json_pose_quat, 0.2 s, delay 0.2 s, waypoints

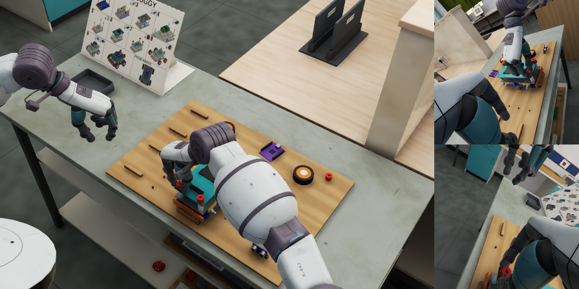R 701 46 889, -2 -1 -100, 18 98 -1, 5, tips 19 37 154, 28 70 156, 9 55 87. L 641 263 983, 0 -1 -100, -70 72 0, 13, tips 22 -34 153, 23 -81 155, 9 -55 93. Base. Camera 111 -545 1905, 54 42 -72, 61 -79 0
{"right": {"position": [0.701, 0.046, 0.889], "rotation": [0.008, -0.092, -0.996, 0.004], "gripper": 0.005, "thumb": [0.019, 0.037, 0.154], "index": [0.028, 0.070, 0.156], "middle": [0.009, 0.055, 0.087]}, "left": {"position": [0.641, 0.263, 0.983], "rotation": [0.003, 0.376, -0.927, 0.003], "gripper": 0.013, "thumb": [0.022, -0.034, 0.153], "index": [0.023, -0.081, 0.155], "middle": [0.009, -0.055, 0.093]}, "base": [0.000, 0.000, 0.000]}

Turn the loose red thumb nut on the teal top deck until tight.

{"right": {"position": [0.703, 0.045, 0.889], "gripper": 0.008, "thumb": [0.023, 0.034, 0.153], "index": [0.023, 0.074, 0.156]}, "left": {"position": [0.642, 0.262, 0.982], "rotation": [0.002, 0.372, -0.928, 0.004]}}
